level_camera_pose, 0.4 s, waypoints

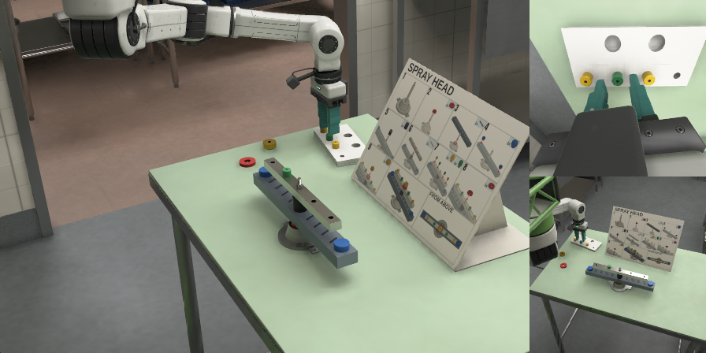R 102 881 1874, 0 100 0, 41 0 -91, 34. Base. Camera 935, -3 47 88, 100 6 0
R526720718500600500541500409034 B500500500

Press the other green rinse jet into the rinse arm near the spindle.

R525726718
